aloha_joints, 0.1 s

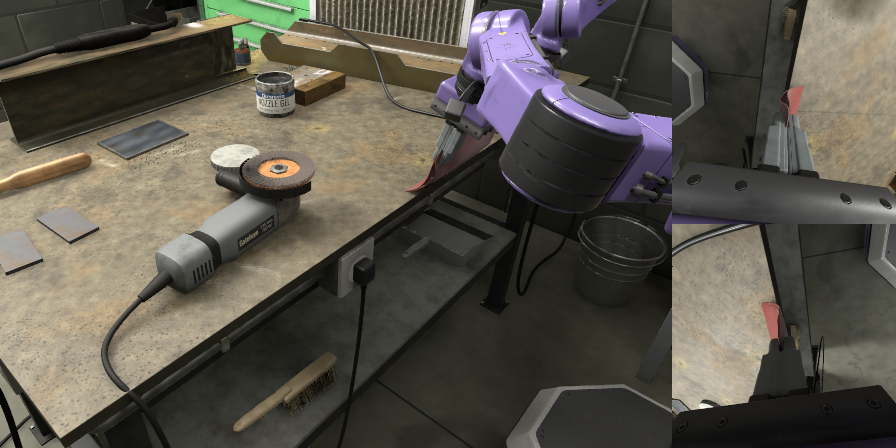R joints 128 15 66 106 -55 -70 13, 459 41 946, 29 14 -95, -96 0 -29, 3. L joints 123 65 67 126 -61 -95 -2, 460 229 944, 29 0 -96, 96 0 29, 3. Torso joints 661. Camera 79 936 1350, 54 -61 -58, -75 -67 1
[2.151, 1.143, 1.165, 2.206, -1.061, -1.653, -0.035, 0.03, 2.232, 0.258, 1.144, 1.856, -0.954, -1.216, 0.230, 0.03, 0.661]

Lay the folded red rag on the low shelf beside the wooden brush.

[2.252, 1.191, 1.184, 2.195, -0.737, -1.890, -0.002, 0.00, 2.257, 0.237, 1.230, 1.802, -0.677, -1.352, 0.199, 0.00, 0.661]
